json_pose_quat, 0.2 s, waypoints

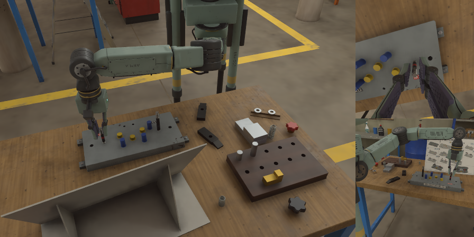R 641 -418 91, 0 0 -100, -1 -100 0, 17. Base. Camera 1359 -198 731, -76 3 -65, 6 100 -2
{"arm": {"position": [0.641, -0.418, 0.091], "rotation": [0.001, 1.000, -0.003, -0.001], "gripper": 0.017}, "base": [0.000, 0.000, 0.000]}

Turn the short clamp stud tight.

{"arm": {"position": [0.641, -0.414, 0.092], "rotation": [0.002, 0.966, 0.260, 0.000]}}
